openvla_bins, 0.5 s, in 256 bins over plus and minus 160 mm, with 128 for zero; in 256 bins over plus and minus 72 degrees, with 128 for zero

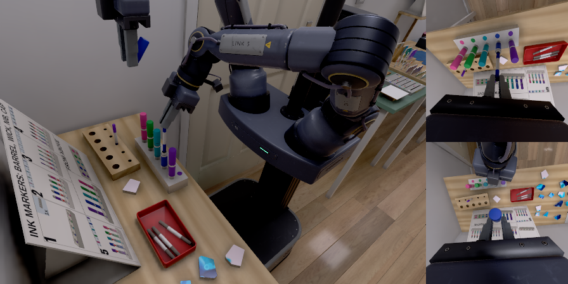R -168 -170 522, -12 76 64, 57 58 -58, 19. L -127 -53 690, -51 74 43, 35 64 -68, 8. Base. Camera 631, 12 -75 -65

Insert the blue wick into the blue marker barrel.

128 128 128 128 128 128 0 127 136 135 128 128 128 0 128 128 128
